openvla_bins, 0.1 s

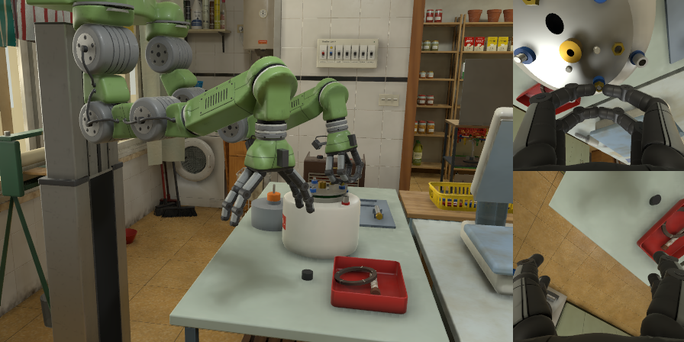R 25 83 909, -1 98 22, 87 -10 49, 126, tips 19 -85 140, 18 85 140, -18 85 140, -18 -85 140. L 256 36 1302, 20 98 9, 67 -20 71, 7, tips 19 12 131, 18 -11 131, -18 -5 131, -18 6 130. Base. Camera 503, 1 -98 -21

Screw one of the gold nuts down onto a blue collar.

128 128 128 128 128 128 255 128 128 128 128 128 128 128 128 128 128 128 128 125 128 127 128 170 137 0 128 128 128 128 128 128 128 128 128 128 128 128 128 128 128
